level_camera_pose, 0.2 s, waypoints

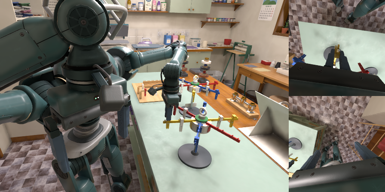R -80 221 247, 0 100 0, -70 0 -72, 110. L 115 419 664, 0 100 0, -12 0 99, 16. Base. Camera 1511, 1 44 90, 100 -3 0
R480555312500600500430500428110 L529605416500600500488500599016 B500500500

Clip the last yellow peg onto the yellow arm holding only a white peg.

L529609416500600500488500599000
